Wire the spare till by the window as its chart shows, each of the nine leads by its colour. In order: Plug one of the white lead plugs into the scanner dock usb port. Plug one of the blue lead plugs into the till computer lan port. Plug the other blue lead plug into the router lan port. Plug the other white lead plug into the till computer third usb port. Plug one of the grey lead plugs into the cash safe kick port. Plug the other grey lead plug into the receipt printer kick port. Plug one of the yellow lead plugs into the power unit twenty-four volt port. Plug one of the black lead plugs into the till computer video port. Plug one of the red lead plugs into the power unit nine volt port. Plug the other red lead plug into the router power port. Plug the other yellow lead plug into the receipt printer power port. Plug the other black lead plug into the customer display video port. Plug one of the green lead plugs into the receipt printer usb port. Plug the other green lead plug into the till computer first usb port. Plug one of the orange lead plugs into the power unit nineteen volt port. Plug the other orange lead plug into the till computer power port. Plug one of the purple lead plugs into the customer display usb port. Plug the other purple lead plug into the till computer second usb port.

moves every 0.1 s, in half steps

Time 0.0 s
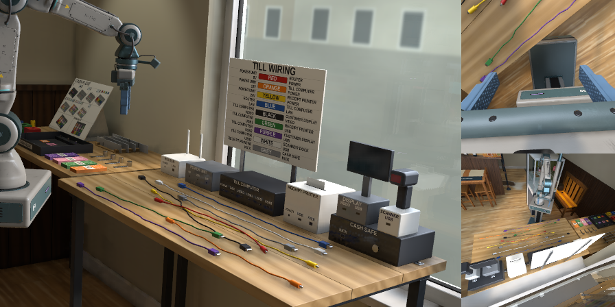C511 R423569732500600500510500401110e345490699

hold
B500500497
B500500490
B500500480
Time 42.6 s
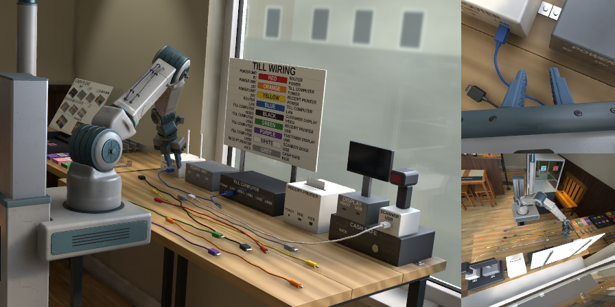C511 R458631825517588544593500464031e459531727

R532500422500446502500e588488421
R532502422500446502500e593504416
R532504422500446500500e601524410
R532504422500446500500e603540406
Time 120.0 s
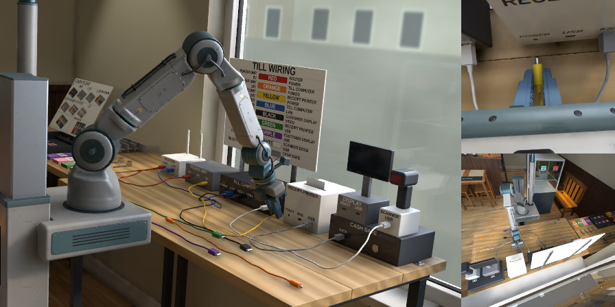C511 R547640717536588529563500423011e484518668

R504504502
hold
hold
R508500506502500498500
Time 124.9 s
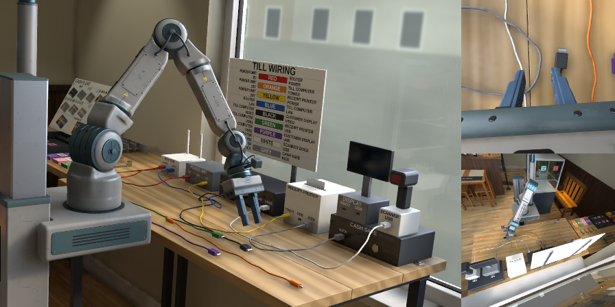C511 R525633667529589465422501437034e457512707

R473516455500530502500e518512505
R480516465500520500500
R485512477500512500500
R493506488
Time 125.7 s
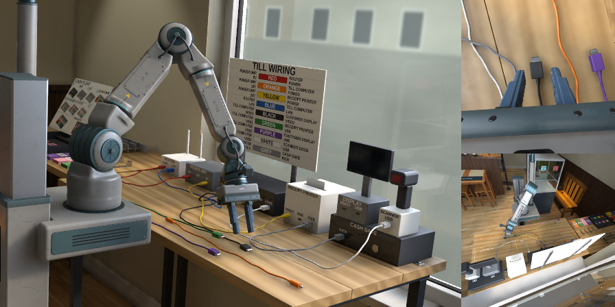C511 R520637659522589460412500452034e461514708

R506524496500494500500
R508532494500494500500
R506534494500496500500
R504530498
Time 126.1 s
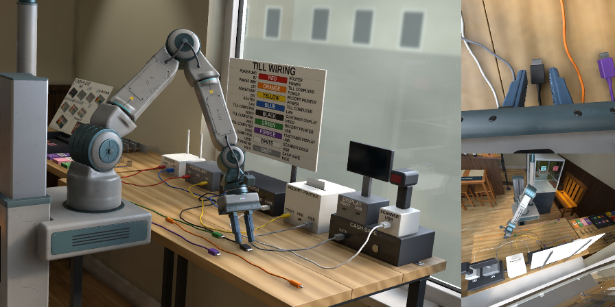C511 R521643657523589461414500449029e466518708

R500522500500498500500
R500514500
R500510498
R500506500
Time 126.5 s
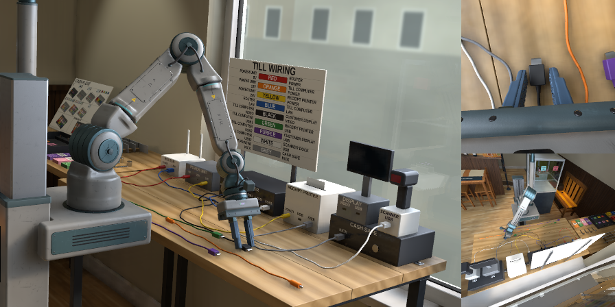C511 R521646657524589461415500448029e469521708

hold
R500500502500500500470
hold
hold
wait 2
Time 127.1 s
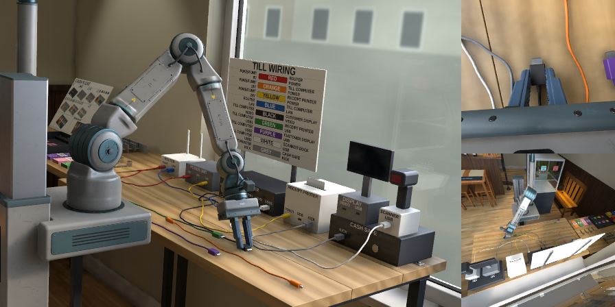C511 R521646658524589461415500448020e469521709

hold
R508480502500492500500
R518458503500482500500
R537440508500468500500
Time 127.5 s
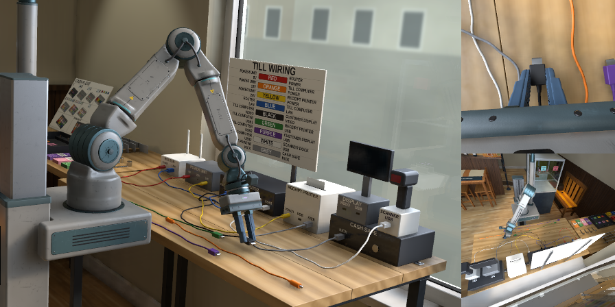C511 R524641658527589464420500440020e467517706

R557436513500454500500
R569448516500446500500
R571464516500444500500
R571472516500442500500
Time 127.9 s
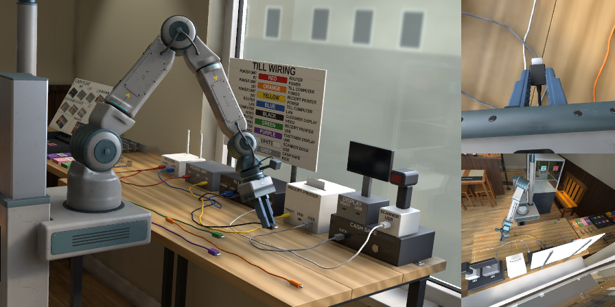C511 R539630662539589477450500413020e465509692

R571474518502442500500
R569472518502444500500
R569472518502444500500
R569472518502444500500e522506393
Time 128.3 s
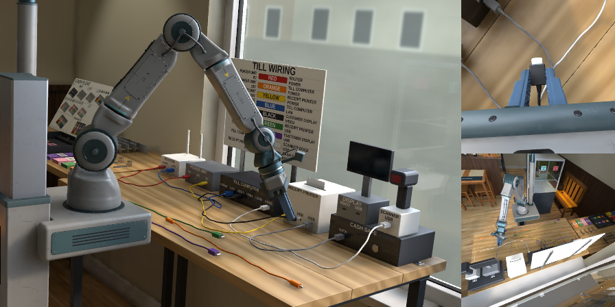C511 R554624665545589495490499400020e469506669

R569472516502444498500
R567472520502444498500
R567472518502444500500
R567472518502442500500
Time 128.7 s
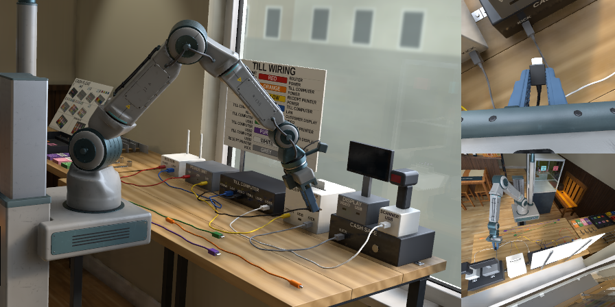C511 R568618669543589514532499405020e474511648

R565478518502444500500
R557494519502454498500
R547512521502466498500
R533526520500478500500
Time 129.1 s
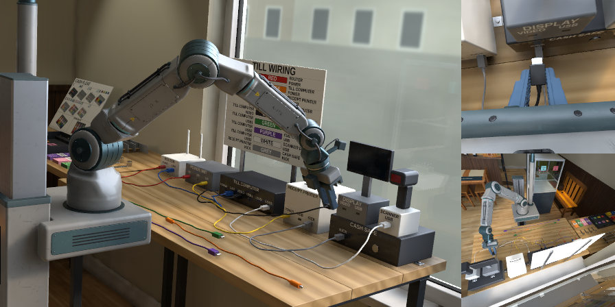C511 R580617673537589528560500420020e483523634

R521528517500488500500
R509518512
hold
hold
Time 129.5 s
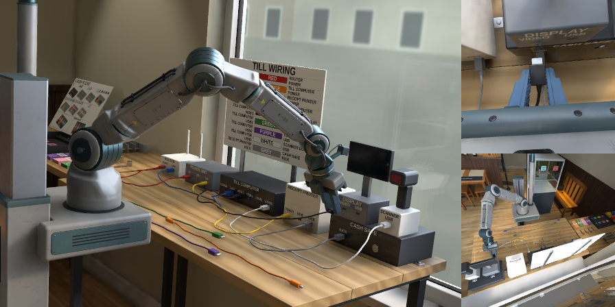C511 R582621675536589529563500422020e487528634

R500500500500498500500
hold
hold
R508498508502500498500
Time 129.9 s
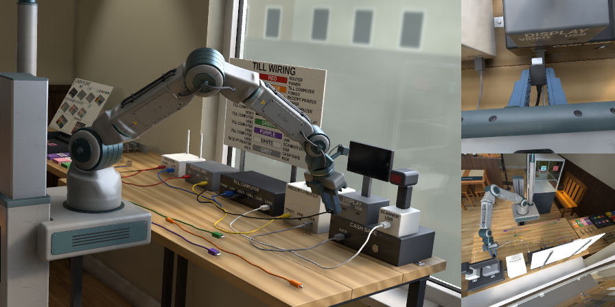C511 R582621675536588530564500423020e487528633

R515498513
R515500513502500498500
R513500511
R511500509
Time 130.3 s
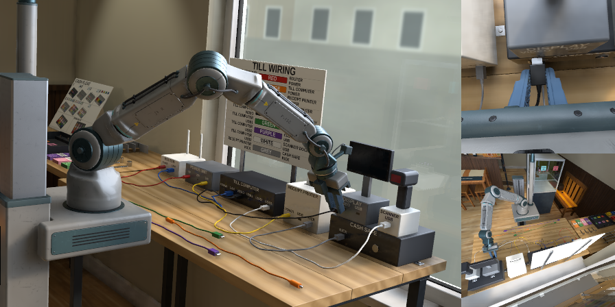C511 R585620678537588531564500423020e489530634

R508502508
R508502506
R508500506
R508502508
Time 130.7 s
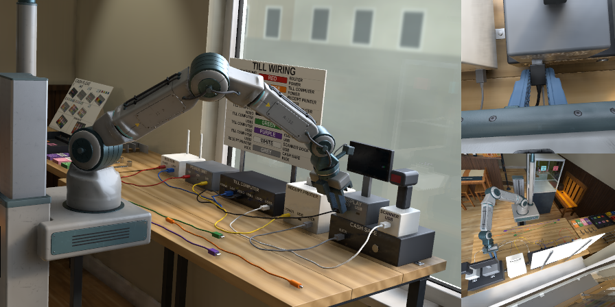C511 R587621679537588531564500423020e490531636

R511502509
R519502515
R523502519
R521502515
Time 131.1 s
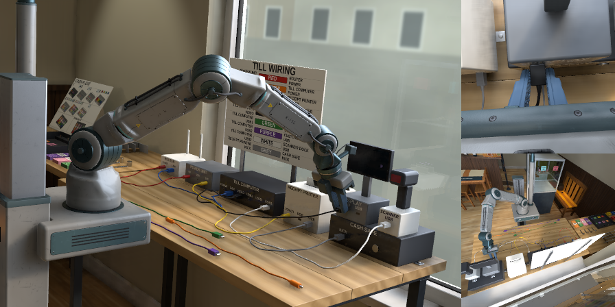C511 R588620680536588530564500423020e492532637

hold
R515502511
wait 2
R510500507
R504500504
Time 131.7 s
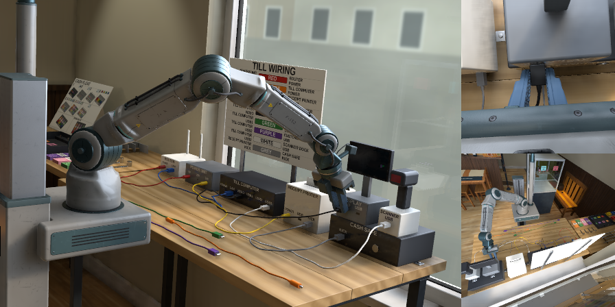C511 R588620680536588530564500423020e492532637

R500500500
R496500496
hold
R496498498500500500500
R496498498
